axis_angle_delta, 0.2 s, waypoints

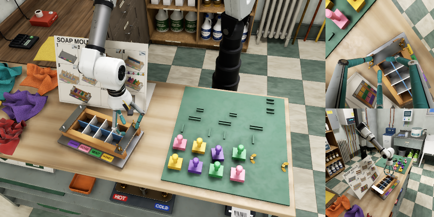R 56 -766 85, 0 1 -100, -67 -74 -1, 47, tips 0 -33 200, 25 14 200, -25 14 200. Base. Camera 622 -1063 914, -49 42 -76, 70 71 -6

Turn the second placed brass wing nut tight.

position: -2.5 -0.9 0.0; rotation: -0.73 0.58 -0.36 0.5; gripper: 4.5; thumb: 0.0 0.3 0.0; index: 0.0 0.0 0.0; middle: 0.0 0.0 0.0
base: 0.0 0.0 0.0
